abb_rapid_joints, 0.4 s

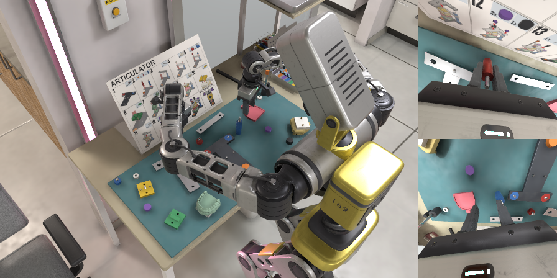R joints 90 34 -89 103 -90 91 -128, 432 -113 133, 0 -1 -100, -28 96 -1, 40. L joints 80 18 -87 59 82 -85 48, 565 125 57, 0 0 -100, 12 -99 0, 21. Torso joints 386. Base. Camera -203 657 1138, 48 -43 -77, -67 -74 -1
T_ROB_R: MoveAbsJ [89.6,34.1,-89.2,102.6,-90.2,91.0,-127.6], vmax, fine, tool0;
T_ROB_R: g_MoveTo 39.7;
T_ROB_L: MoveAbsJ [80.4,18.3,-87.2,59.0,82.2,-85.2,47.6], vmax, fine, tool0;
T_ROB_L: g_MoveTo 21.1;
Set_torso [386.5];
Set_base [0.0,0.0,0.0];

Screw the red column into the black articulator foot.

T_ROB_R: MoveAbsJ [89.6,34.0,-89.2,102.6,-90.3,91.0,-127.5], vmax, fine, tool0;
T_ROB_L: MoveAbsJ [81.9,21.9,-84.9,68.4,82.6,-89.1,68.1], vmax, fine, tool0;
T_ROB_L: g_MoveTo 0.0;
